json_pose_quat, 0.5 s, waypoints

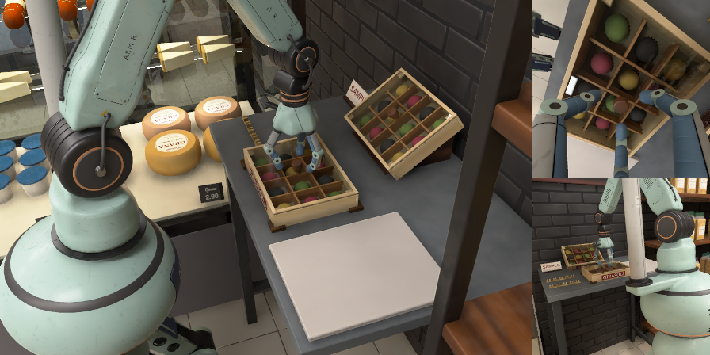R 374 128 58, -1 0 -100, 100 1 -1, 60, tips 0 -40 146, 32 19 147, -32 19 146. Base. Camera 106 -757 732, 17 77 -61, 96 -27 -7
{"arm": {"position": [0.374, 0.128, 0.058], "rotation": [0.001, -0.702, -0.712, 0.002], "gripper": 0.060, "thumb": [0.000, -0.040, 0.146], "index": [0.032, 0.019, 0.147], "middle": [-0.032, 0.019, 0.146]}, "base": [0.000, 0.000, 0.000]}

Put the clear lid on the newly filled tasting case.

{"arm": {"position": [0.346, 0.128, 0.135], "rotation": [0.002, -0.702, -0.712, 0.003], "gripper": 0.071, "thumb": [0.000, -0.044, 0.147], "index": [0.037, 0.022, 0.147], "middle": [-0.038, 0.022, 0.147]}}
